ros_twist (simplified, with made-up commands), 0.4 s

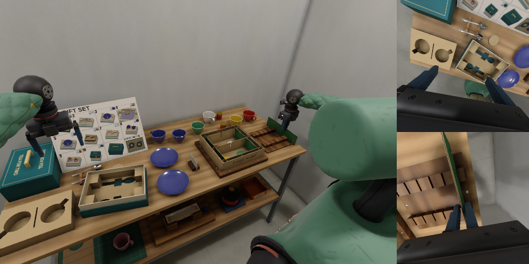R 615 -625 71, 0 0 -100, -9 -100 0, 13. L 735 472 296, 0 0 -100, 0 -100 0, 110. Base. Camera 46 355 755, 68 -43 -59, -52 -85 2

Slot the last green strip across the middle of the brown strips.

right_twist: {linear: {x: 0.000, y: 0.000, z: 0.000}, angular: {x: 0.00, y: 0.00, z: 0.00}}
right_gripper: {position: 0.000}
left_twist: {linear: {x: 0.000, y: 0.000, z: 0.000}, angular: {x: 0.00, y: 0.00, z: 0.00}}
left_gripper: {position: 0.110}
cmd_vel: {linear: {x: 0.000, y: 0.000}, angular: {z: 0.000}}
